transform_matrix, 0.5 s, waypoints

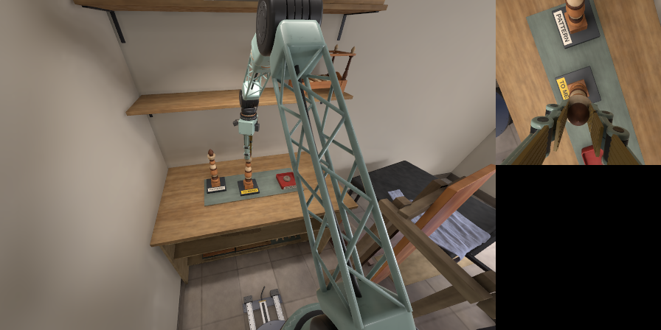R 909 -3 322, 0 0 -100, 88 -47 0, 33. Base. Camera 64 191 934, 76 -17 -63, -22 -98 0
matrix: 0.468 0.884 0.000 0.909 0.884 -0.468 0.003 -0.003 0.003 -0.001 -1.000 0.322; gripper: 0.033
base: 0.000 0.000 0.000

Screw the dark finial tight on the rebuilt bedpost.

matrix: 0.967 0.255 0.003 0.908 0.255 -0.967 0.002 -0.003 0.003 -0.001 -1.000 0.321; gripper: 0.029
